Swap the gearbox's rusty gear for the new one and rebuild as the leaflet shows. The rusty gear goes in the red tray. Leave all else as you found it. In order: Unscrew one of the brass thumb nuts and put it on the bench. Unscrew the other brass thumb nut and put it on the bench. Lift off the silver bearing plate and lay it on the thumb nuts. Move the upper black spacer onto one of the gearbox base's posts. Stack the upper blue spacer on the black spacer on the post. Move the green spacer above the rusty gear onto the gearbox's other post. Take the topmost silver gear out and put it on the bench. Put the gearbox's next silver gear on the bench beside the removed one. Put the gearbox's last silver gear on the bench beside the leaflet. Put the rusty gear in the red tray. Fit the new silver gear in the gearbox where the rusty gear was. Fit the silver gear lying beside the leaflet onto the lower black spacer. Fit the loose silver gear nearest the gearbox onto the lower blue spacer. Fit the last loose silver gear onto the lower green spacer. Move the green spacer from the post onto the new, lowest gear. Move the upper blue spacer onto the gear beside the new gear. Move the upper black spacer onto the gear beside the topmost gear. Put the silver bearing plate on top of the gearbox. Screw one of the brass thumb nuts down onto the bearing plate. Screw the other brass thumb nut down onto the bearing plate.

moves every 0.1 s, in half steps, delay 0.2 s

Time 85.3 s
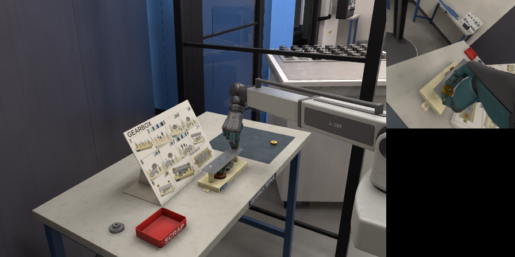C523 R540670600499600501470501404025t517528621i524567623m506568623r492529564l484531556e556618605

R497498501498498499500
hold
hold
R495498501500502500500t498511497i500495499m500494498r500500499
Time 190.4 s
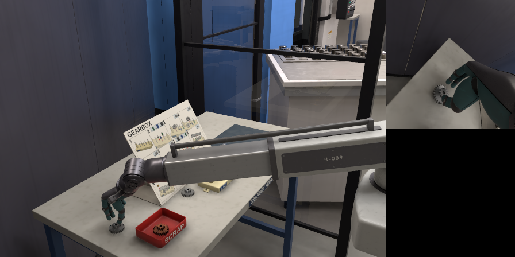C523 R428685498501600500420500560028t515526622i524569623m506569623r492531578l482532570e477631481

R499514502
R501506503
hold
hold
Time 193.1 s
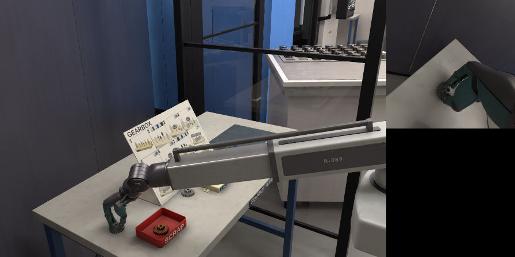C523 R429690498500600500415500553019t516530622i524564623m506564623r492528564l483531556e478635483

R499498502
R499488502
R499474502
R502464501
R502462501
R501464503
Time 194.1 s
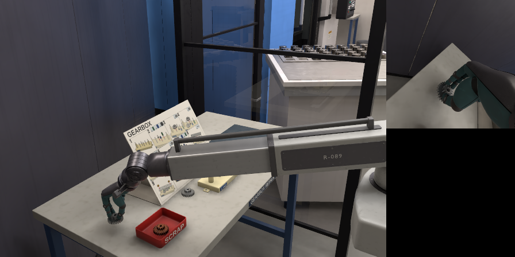C523 R429680498500600500415500553019t516530622i524564623m506564623r492528564l483531556e479627483

hold
R516498512500512500500
R535498528500524500500
R552498541500536500500
R565500551500546500500
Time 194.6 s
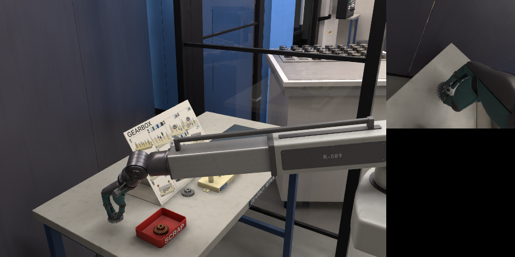C523 R430680499500600500417500556019t516530622i524565623m506564623r492528564l483531556e479626483

R571500557501552498500
R573498558501552498500
R573498558501552498500
R574500559501554498500
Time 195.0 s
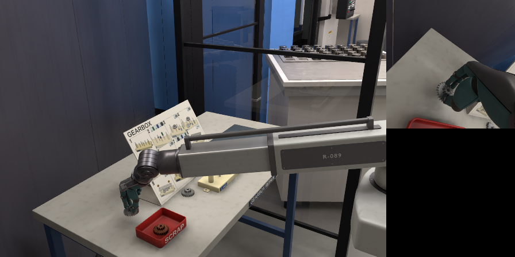C523 R442680508499600500438500579019t516530622i524565623m506564623r492528564l483531556e487626485

R574500559501554498500
R573500560501554498500
R573500558499552497500
R573500558498552499500
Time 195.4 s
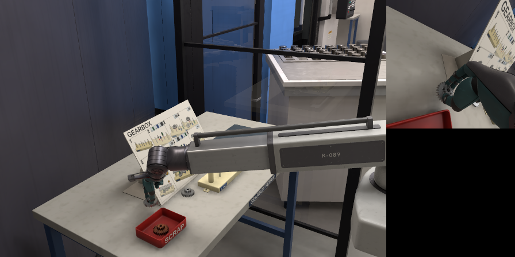C523 R458680520499600500472500596019t516530622i524565623m506564623r492528564l483531556e494626489

R573500558501552498500
R573498558501554498500
R573494558499552497500
R570486558499550497500
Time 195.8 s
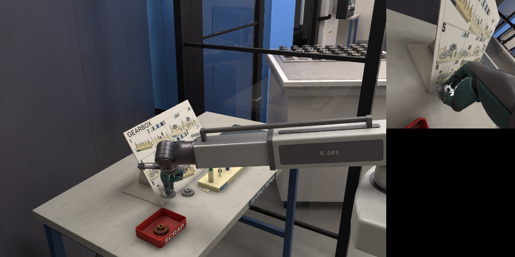C523 R473680532499600500510500599019t516530622i524565623m506564623r492528564l483531556e498626497

R562466551501546498500
R553444544501540498500
R549434539499536497500
R549436539498536499500
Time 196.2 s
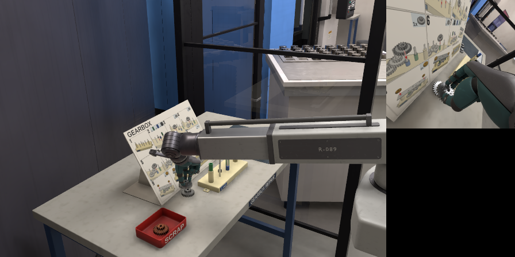C523 R488676543499600500545500589019t516530622i524565623m506564623r492528564l483531556e502623508

R557450546498540499500
R564466552499546497500
R568484557501550498500
R570494558501552498500
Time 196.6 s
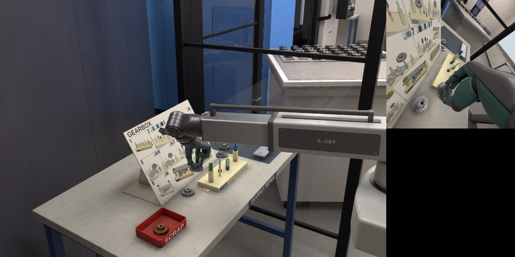C523 R499664551499600500568501574019t516530622i524565623m506564623r492528564l483531556e506612518

R571500557498552499500
R566504553498548499500
R547518538501532498500
R524532519501516498500
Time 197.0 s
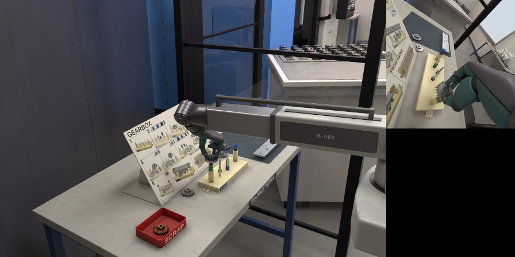C523 R513662563499600500590501544019t516530622i524565623m506564623r492528564l483531556e512610534

R508524507
hold
R499500502
Rt500512496r500501498
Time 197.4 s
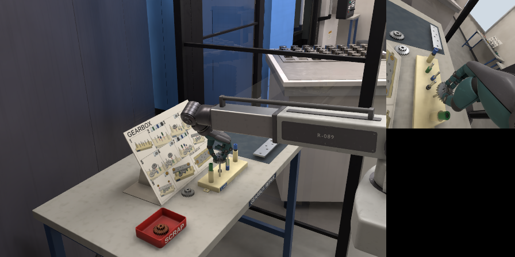C523 R520667568500600500596500529019t516530622i524565623m506564623r492528564l483531556e515614542

hold
R501504503
R502508501501500498500
R502512501
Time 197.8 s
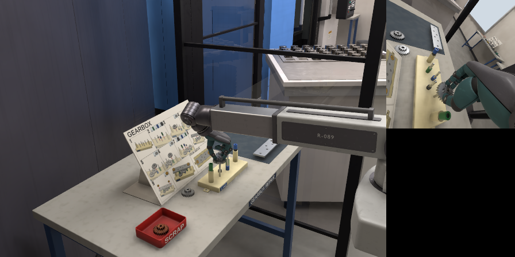C523 R520667568500600500596500529019t515530622i524564623m506564623r492528563l483531556e515615542

R500512500501500498500
R499512502
R501514503
R502522501
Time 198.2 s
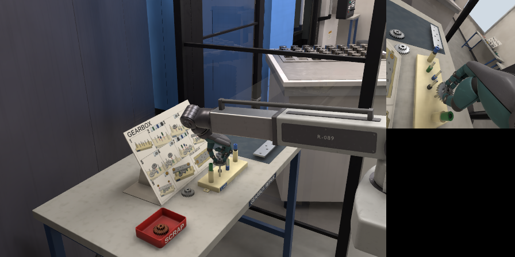C523 R520669568501600501596499529019t515530622i524564623m506564623r492529563l483531556e514617542

R500528500
R499532502
R499532502
R502532501
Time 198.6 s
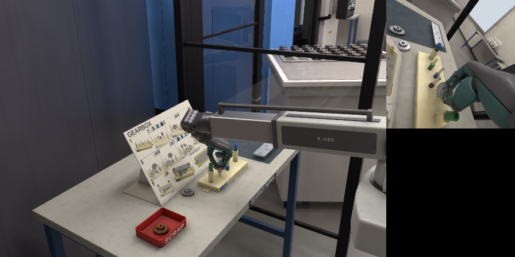C523 R520675568501600501596498529019t515530622i524564623m506564623r492529563l483531556e514621542

R502530501
R499530502
R499526502
R500514500
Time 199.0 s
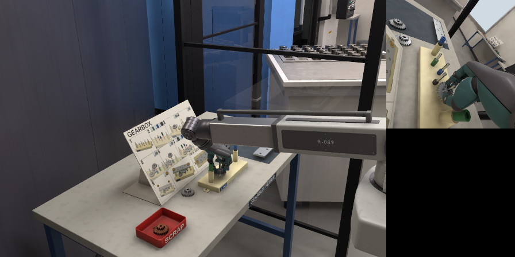C523 R520682568501600501596498529019t515530622i524564623m506564623r492529563l483531556e514627542

hold
Rt502511497m499493497
hold
R501502503t501509498i499495499m500494498
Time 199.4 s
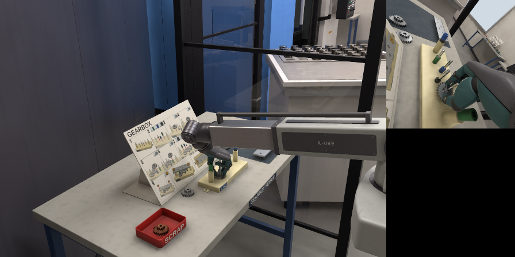C523 R520684568501600501596499529019t515530621i524564623m506564623r492529563l483531556e514630542

Rt500503499i500498499m500498499r500500499
Rt499500500i500501500m501501500r500500499
Rt500499500r499500500
Ri500501500m500501500r499500500
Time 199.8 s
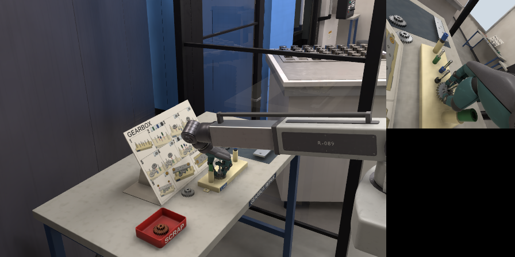C523 R520684568501600501596499529020t515529622i524565623m506564623r493529563l483531556e514630542

Rt500498500i500501500m500501500r500501500
Rt500497500i500503500m500504500r500500501l500500501
Rt500496500i500503500
hold
R500500500t500497500
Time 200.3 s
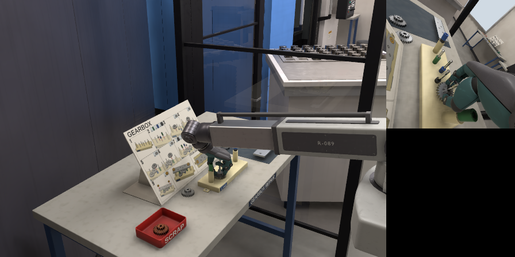C523 R520684568501600501596499529024t515528621i524567623m506567623r492529564l483532557e514630542

R500496500
R499478502t500498501m500499500
R499456502t500500501m499500500r500500503l500500502
R500434500t500501500m499500500r500501506l500500506
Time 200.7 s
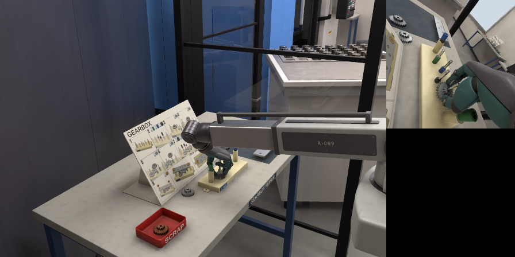C523 R520684568501600501596499529029t515525621i524569623m506569623r492528565l482531557e514630542

R500420500t500502500m500501500l500500510
R496414500500494500500t500501500m501500500r499501505l500500506
R489418496500484500500r499501503
R469442481498454499500r499501503l500501502
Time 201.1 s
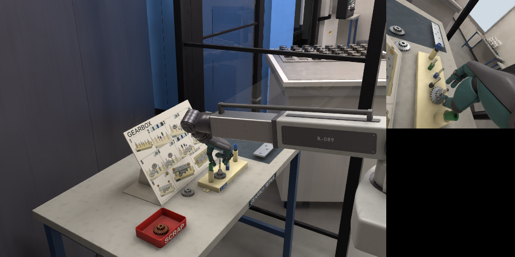C523 R520671568501600501596499529029t515526622i524569623m506569623r492529570l482531563e514619541

R449468469498422499500r500501503l500501502
R435488461500404500500r500501503l500501502
R431498459500398500500r500501503l500501502
R432502457499396502500l500500504
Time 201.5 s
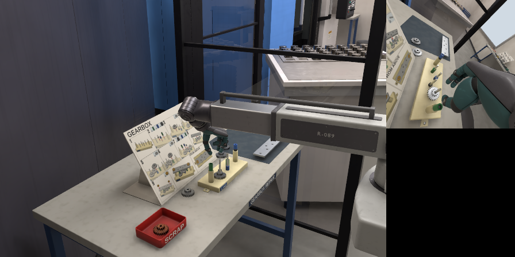C523 R514658564501600501581499558028t515526622i524569623m507569623r491530575l482532566e514608532

R434504458499396502500
R435512461499400502500
R437524462499406502500
R449548469498422503500
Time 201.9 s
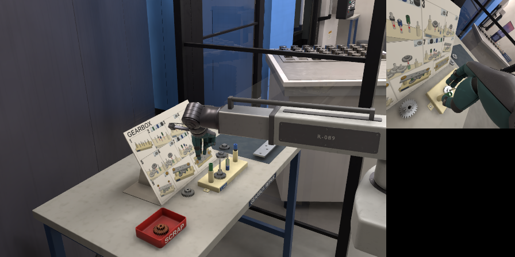C523 R500658555501600500520499598028t515526622i524569623m507569623r491531578l482532570e519607516

R462570477500442504500
R477584488500464504500
R489586496499482502500
R497574501
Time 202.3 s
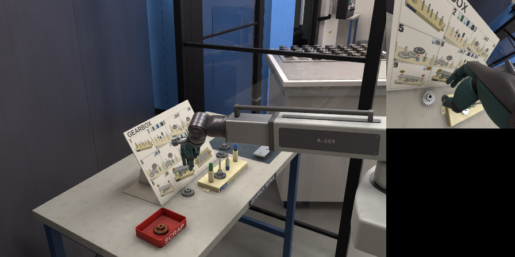C523 R489667549501600500465500594028t515526622i524569623m507569623r491531578l481532570e524615513

R500556500499498502500
R500530500
hold
hold
